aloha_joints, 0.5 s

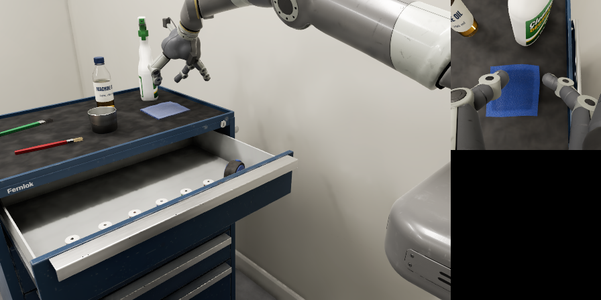R joints -3 65 -24 37 20 53 60, 978 -54 238, 59 3 -81, -1 -100 -4, 50, tips 0 -38 176, 30 123 158, 0 36 178, -30 125 157. Torso joints 798. Camera -10 566 515, 69 -59 -41, -65 -76 -1
[-0.053, 1.141, -0.425, 0.652, 0.350, 0.929, 1.049, 0.33, 0.000, -0.038, 0.176, 0.030, 0.123, 0.158, 0.000, 0.036, 0.178, -0.030, 0.125, 0.157, 0.798]

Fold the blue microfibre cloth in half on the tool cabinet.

[-0.035, 1.196, -0.429, 0.604, 0.328, 0.994, 1.042, 0.33, 0.000, -0.038, 0.176, 0.030, 0.125, 0.157, 0.000, 0.035, 0.178, -0.030, 0.125, 0.157, 0.798]
